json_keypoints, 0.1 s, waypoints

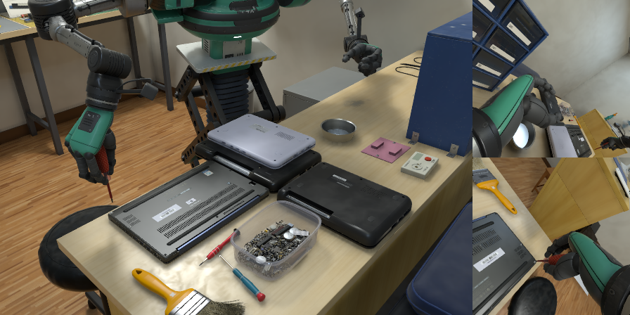R 462 -509 118, -16 9 -98, 58 -80 -17, 10, tips 15 33 124, 24 59 125, 6 56 125, -10 43 56, -22 42 51. L 363 211 207, 36 -93 -2, -93 -36 -3, 42, tips 15 -18 124, 23 -75 126, 6 -75 125, -10 -40 66, -21 -39 60. Base. Camera 1233 -587 584, -77 38 -51, 45 89 -2
{"right": {"points": [481.6, -520.0, 236.4, 453.7, -497.5, 121.0, 470.9, -521.0, 116.0], "thumb": [15.4, 32.8, 124.4], "index": [24.4, 58.6, 125.2], "middle": [6.3, 56.1, 125.1], "ring": [-9.8, 43.5, 55.8], "little": [-21.6, 42.3, 50.5]}, "left": {"points": [319.7, 322.7, 209.1, 334.7, 199.8, 205.6, 392.2, 222.3, 207.6], "thumb": [14.5, -18.1, 124.5], "index": [23.2, -74.8, 125.6], "middle": [5.9, -74.9, 125.4], "ring": [-10.2, -40.4, 66.1], "little": [-21.4, -38.8, 59.6]}, "base": [0.0, 0.0, 0.000]}

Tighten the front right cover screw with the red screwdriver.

{"right": {"points": [467.8, -530.4, 236.0, 442.6, -510.2, 120.0, 454.1, -526.9, 116.4], "thumb": [15.6, 48.9, 119.3], "index": [22.2, 48.9, 121.6], "middle": [6.3, 53.4, 123.8], "ring": [-9.9, 43.6, 55.7], "little": [-21.2, 42.4, 50.5]}, "left": {"points": [319.2, 322.3, 208.9, 334.2, 199.3, 205.4, 391.9, 221.9, 207.4], "thumb": [14.6, -18.2, 124.5], "index": [23.2, -74.9, 125.5], "middle": [5.9, -75.0, 125.4], "ring": [-10.2, -40.5, 65.6], "little": [-21.1, -38.8, 59.6]}, "base": [0.8, -1.2, 0.018]}
